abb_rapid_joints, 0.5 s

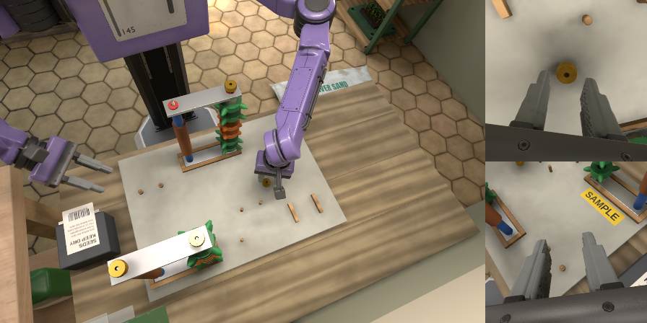R joints 99 91 78 126 99 49 -44, 477 -239 199, 44 63 -64, 82 -57 0, 36. L joints 91 29 76 74 67 92 -16, 592 154 66, 0 0 -100, -55 -83 0, 35. Torso joints 696. Base. Camera 785 -66 786, -34 22 -91, 42 91 6
T_ROB_R: MoveAbsJ [99.3,90.9,77.6,125.8,98.6,48.6,-43.9], vmax, fine, tool0;
T_ROB_R: g_MoveTo 36.4;
T_ROB_L: MoveAbsJ [90.8,28.9,75.9,73.9,67.1,91.9,-16.4], vmax, fine, tool0;
T_ROB_L: g_MoveTo 35.1;
Set_torso [695.8];
Set_base [0.0,0.0,0.0];

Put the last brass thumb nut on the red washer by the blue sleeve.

T_ROB_L: MoveAbsJ [86.9,27.7,75.4,71.6,66.6,87.9,-15.2], vmax, fine, tool0;
